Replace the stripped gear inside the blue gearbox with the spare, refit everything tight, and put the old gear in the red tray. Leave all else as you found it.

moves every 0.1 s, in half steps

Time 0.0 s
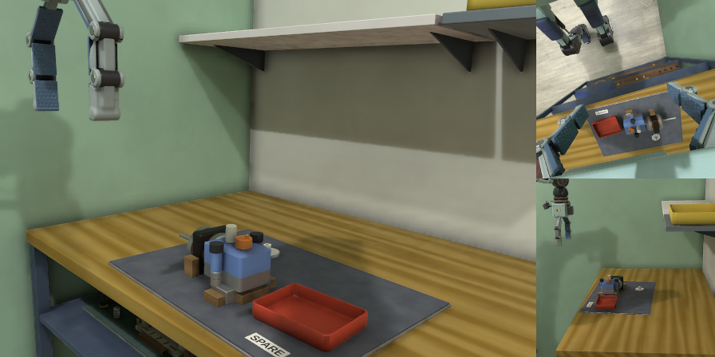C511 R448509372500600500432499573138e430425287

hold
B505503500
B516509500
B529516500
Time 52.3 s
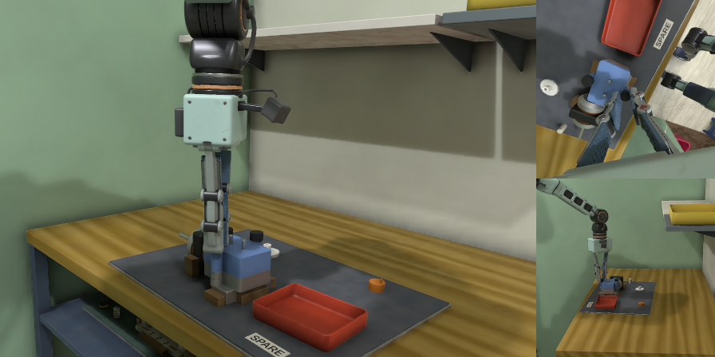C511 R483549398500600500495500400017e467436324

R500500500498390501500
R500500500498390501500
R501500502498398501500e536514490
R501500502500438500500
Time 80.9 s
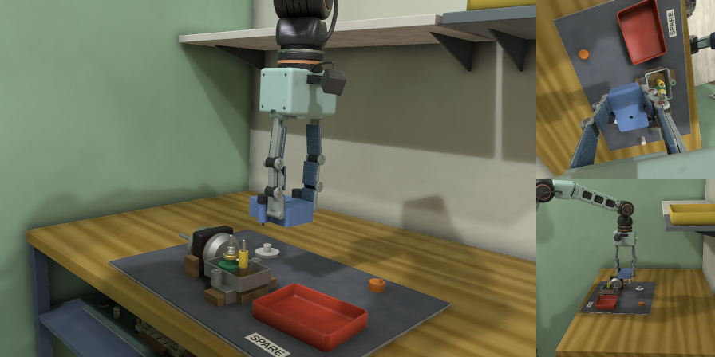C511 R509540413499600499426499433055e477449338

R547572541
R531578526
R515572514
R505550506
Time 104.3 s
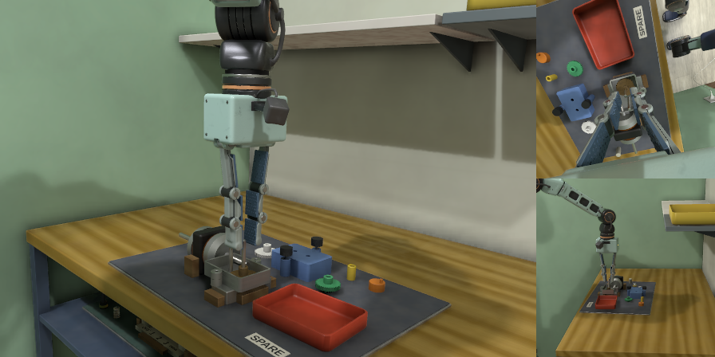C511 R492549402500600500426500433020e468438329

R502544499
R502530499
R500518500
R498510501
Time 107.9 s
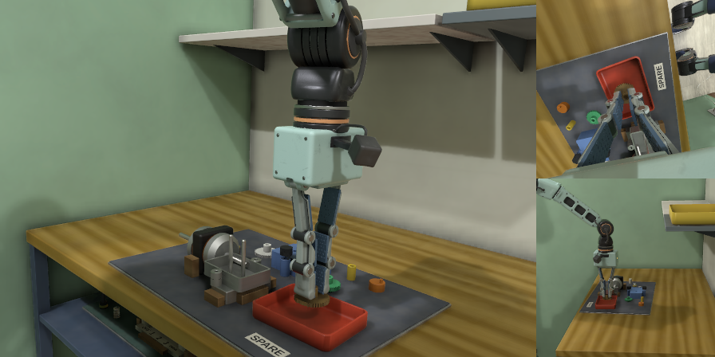C511 R514557383500600500426500433012e475439321

hold
hold
R500516500
R500530500
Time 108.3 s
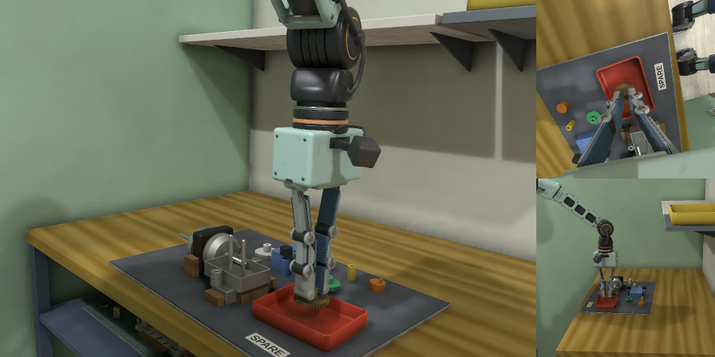C511 R514557383500600500426500433012e475439321

R500532500
R500522500
R500510500
hold
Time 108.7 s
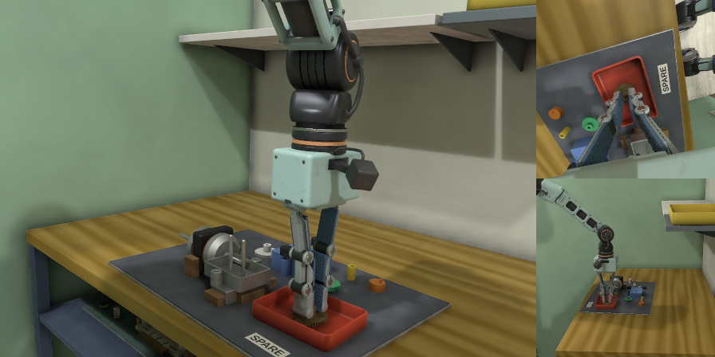C511 R514563383500600500426500433012e477441323

hold
hold
R500500500500500500510
R500500500500500500508
hold
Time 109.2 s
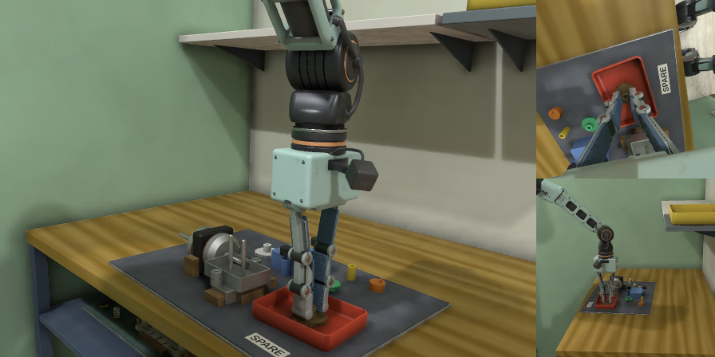C511 R514563383500600500426500433015e477441323

hold
hold
hold
hold
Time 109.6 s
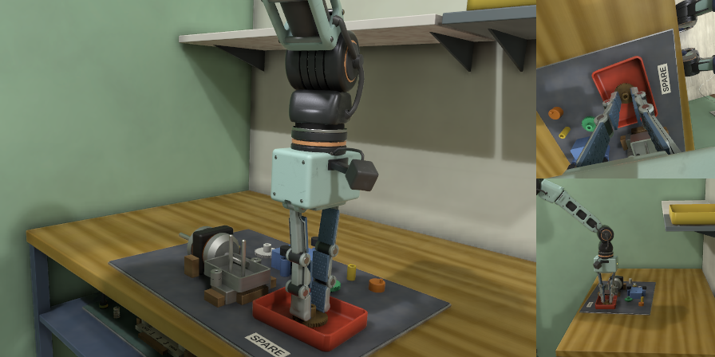C511 R514563383500600500426500433020e477441323

hold
hold
hold
R500486500
R500470503
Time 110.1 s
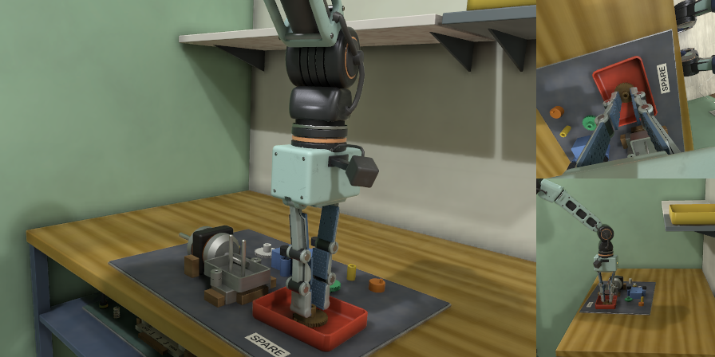C511 R514562383500600500426500433020e477441323

R496464522
R491466548500500500504
R485474577
R481476597
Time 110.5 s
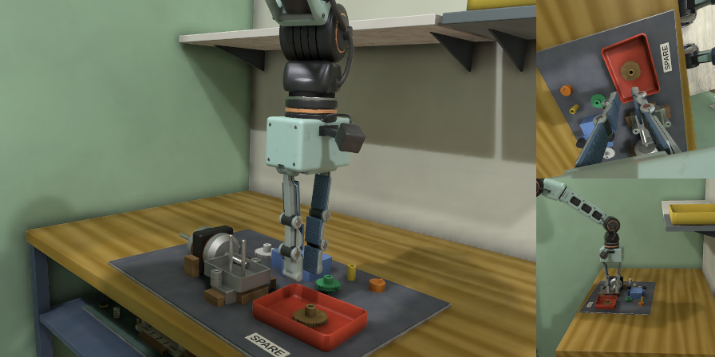C511 R511554396500600500426500433024e476441326

R479482604
R479486606
R477492608
R477498608
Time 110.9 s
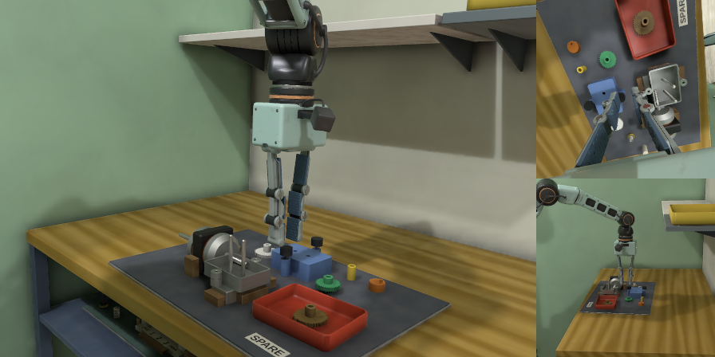C511 R506551419499600499426499433024e477450340

R479506606
R481514602
R483528587
R489538566
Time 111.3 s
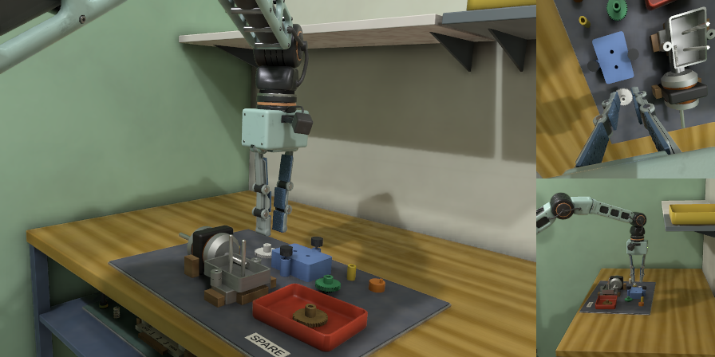C511 R502556439499600499426499433024e476465356

R493536538
R496528517
R501514504
hold
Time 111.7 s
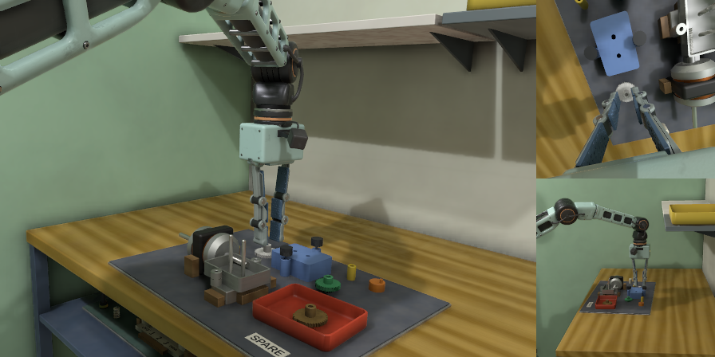C511 R501560442500600500426499433024e476471361

hold
hold
R497506500
R494512500
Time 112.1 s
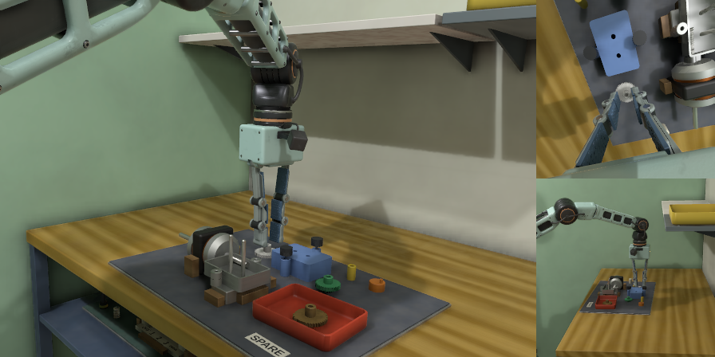C511 R501561442500600500426500433024e476471361

R496514501
R498512501
R500510500
hold
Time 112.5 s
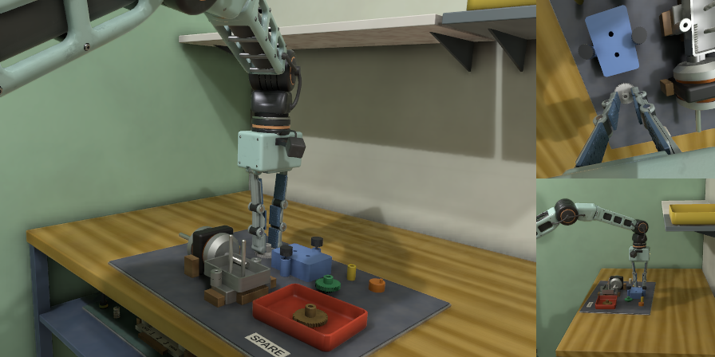C511 R501564442500600500426500433024e476472361

R500502500
R500500500500500500484
R500500500
hold
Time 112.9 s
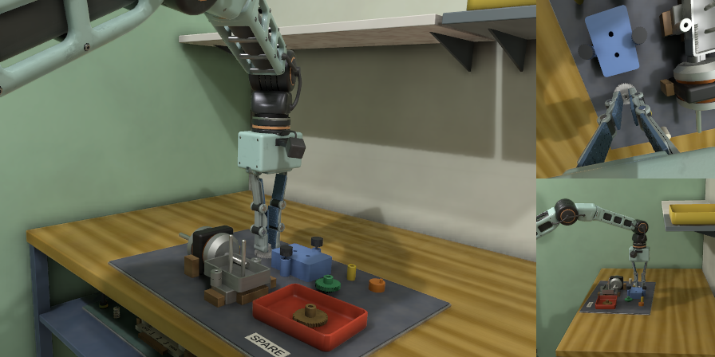C511 R501564442500600500426500433014e476472361

hold
hold
hold
R500500500500500500496
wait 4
R500486500
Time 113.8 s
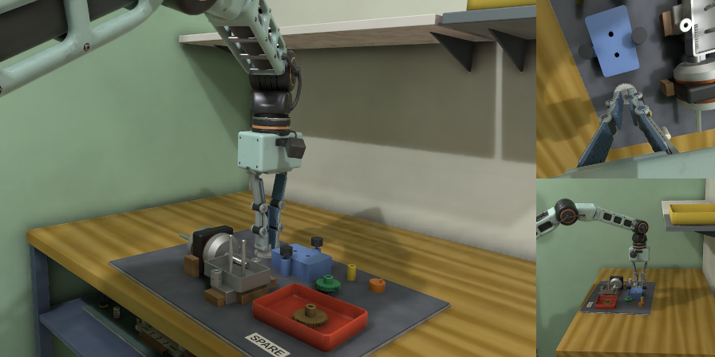C511 R501564442500600500426500433012e476472361

R500468497
R498446489
R494430478
R490420455
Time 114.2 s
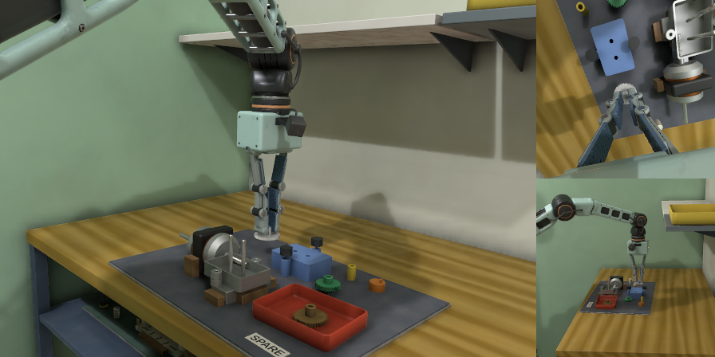C511 R500553440500600500426500433012e475465358

R486426435
R483440417e491418423
R479456407
R478476402
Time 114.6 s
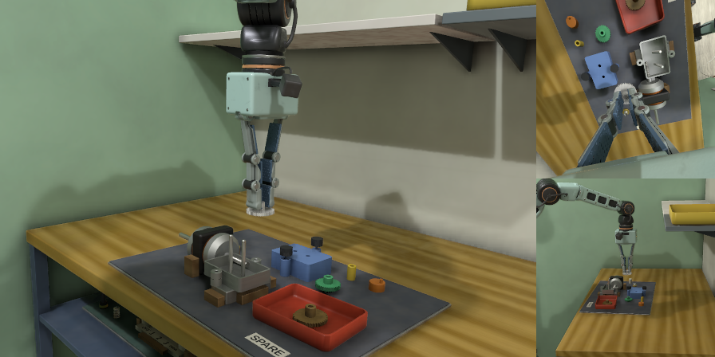C511 R497540423500600501426501433012e472448341

R478488402
R480504414
R485516428
R490522458
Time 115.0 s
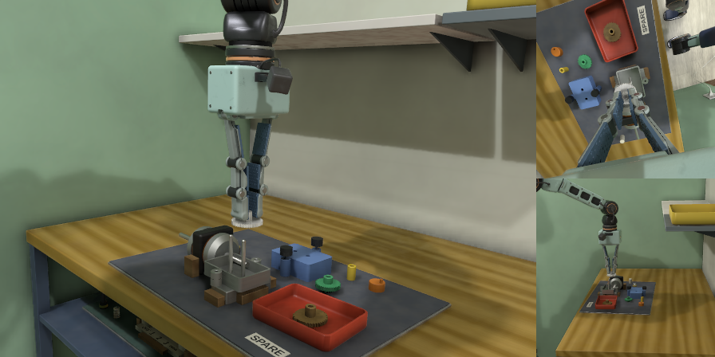C511 R492540404500600501426500433012e466437327

R495520483
R499512493
R500504497
hold
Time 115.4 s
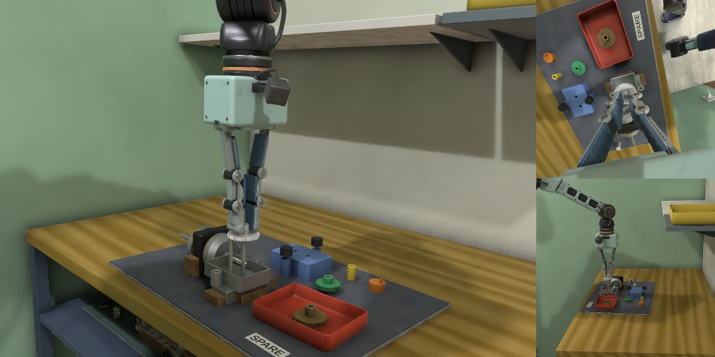C511 R492543402500600500426500433012e466436327

hold
R501508502
R501518502
R500534500
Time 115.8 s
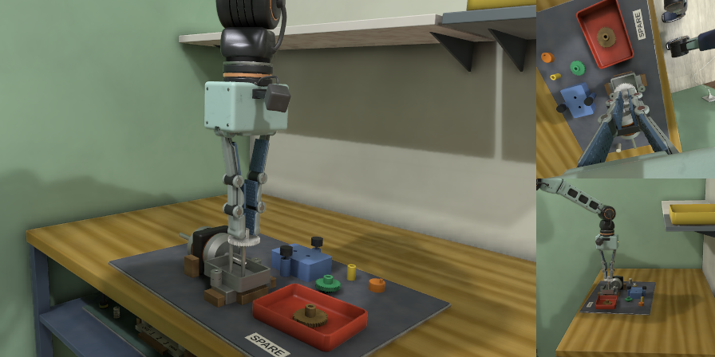C511 R492546402500600500426500433012e466437327

R500546500
R500552500
R500550500
R500536500
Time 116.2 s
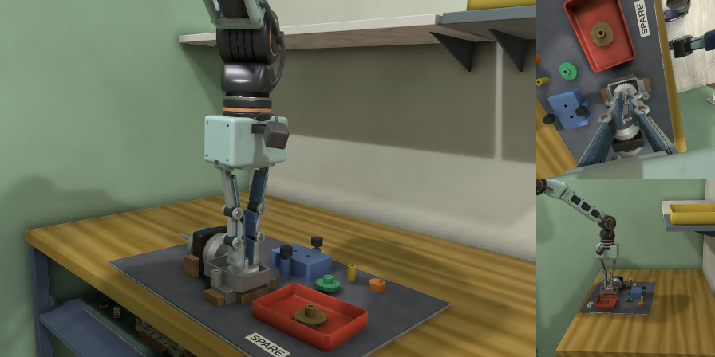C511 R492557402500600500426499433012e469440331

R498522501
hold
R500502500
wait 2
R500500500500500500510
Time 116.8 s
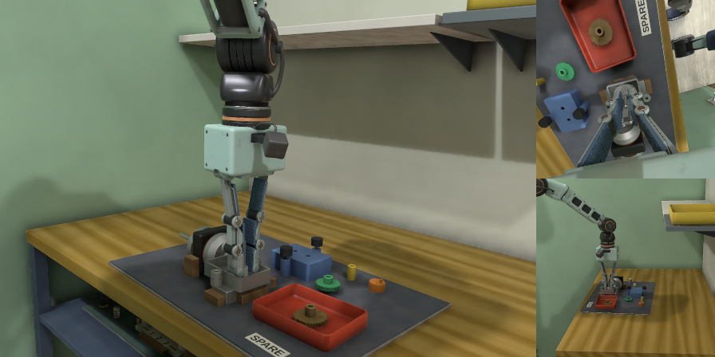C511 R492558402500600500426500433012e470441332

R500500500500500500508
hold
hold
hold
hold
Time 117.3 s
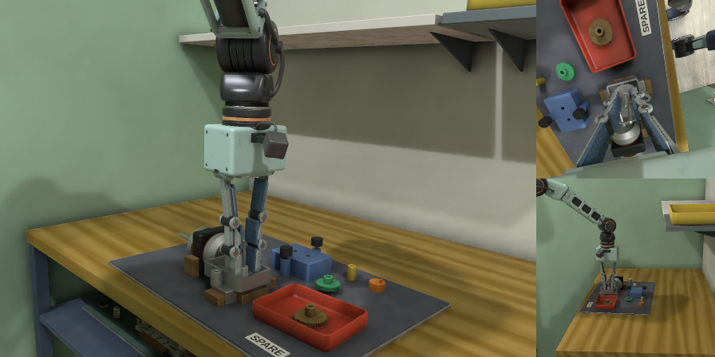C511 R492558402500600500426500433020e470441332

R500486500
R500466500
R500438500
R500422500
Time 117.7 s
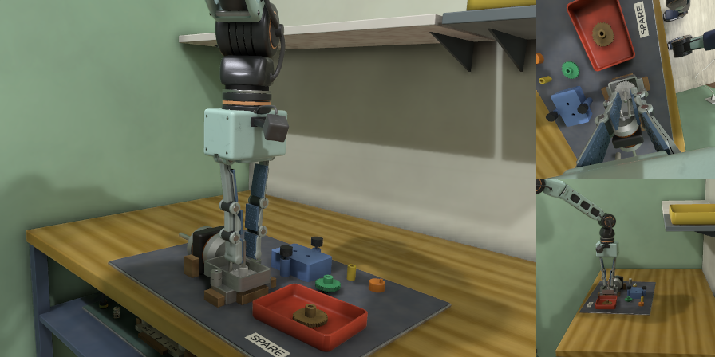C511 R492553402500600500426500433020e468438329

R508426501
R523452501500500500505
R551498506
R576536511
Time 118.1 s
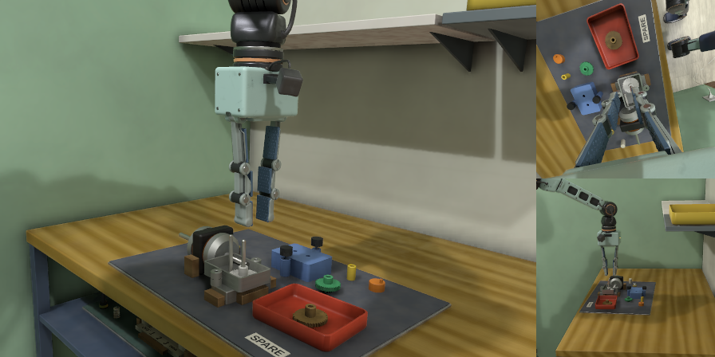C511 R497541402500600500426500433025e468437327

R590558514
R591562513
R579556511
R565550510
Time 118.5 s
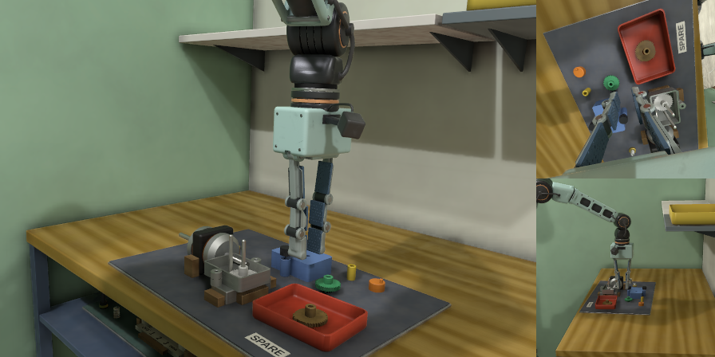C511 R516553405499600500426499433025e480448334

R542536506
R524524503
R510510502
hold
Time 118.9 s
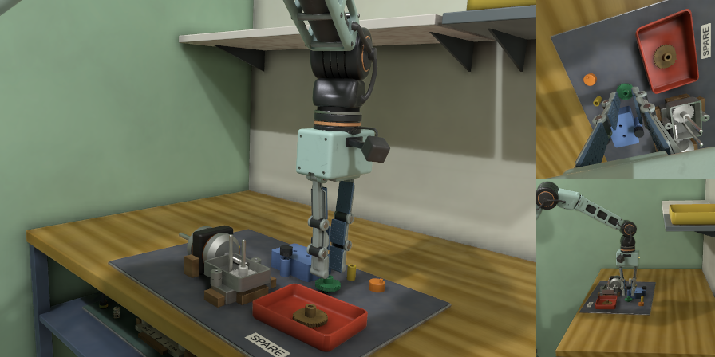C511 R522559406500600500426500433025e484453336

hold
R499500498
hold
R500508500
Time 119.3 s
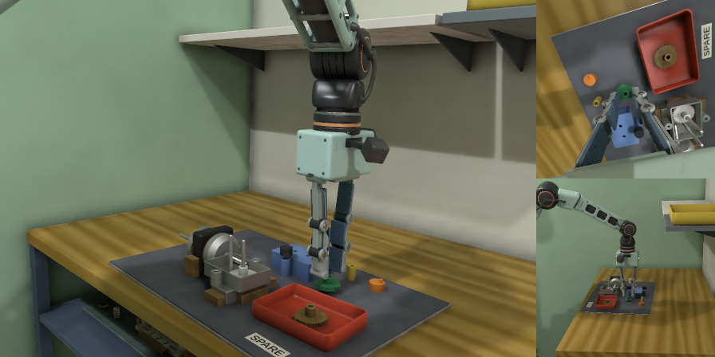C511 R522559406500600500426500433025e484453336

R500514500
R500514500
R500510500
R500506500
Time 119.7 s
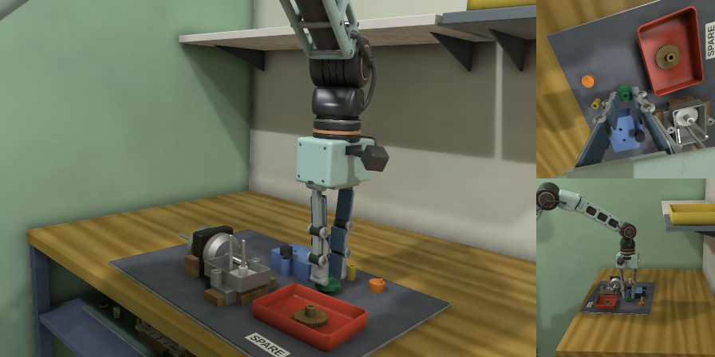C511 R522562406500600500426500433025e485454337

hold
R500500500
R500500500500502500483
hold
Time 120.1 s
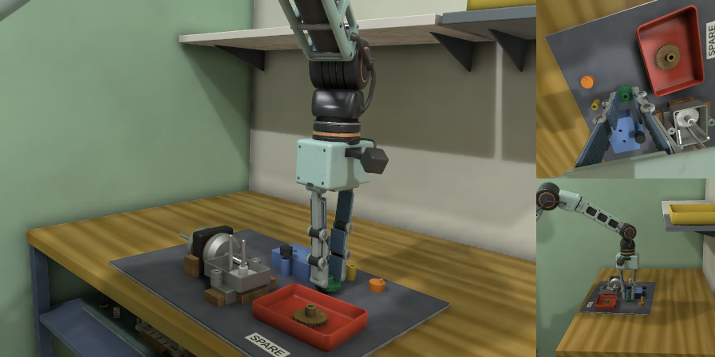C511 R522562406500600500426500433025e485454337

R500500500500500500500
hold
hold
hold
